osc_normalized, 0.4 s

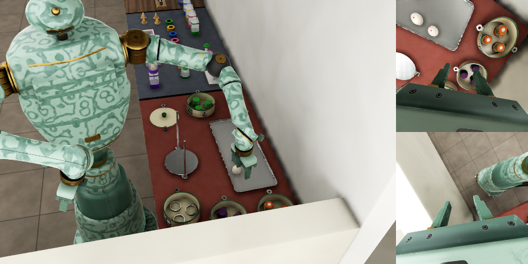R 430 -147 1159, -17 -29 -94, -85 52 0, 53. L 457 491 986, 0 8 -100, 100 -1 0, 54. Base. Camera 1200 -96 2134, -62 32 -71, 45 89 2

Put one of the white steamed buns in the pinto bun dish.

[0.000, 0.000, 0.000, 0.000, 0.000, 0.000, 0.03, -0.364, 0.233, -0.186, 0.104, 0.011, 0.417, 0.01, 0.000, 0.000, 0.000]
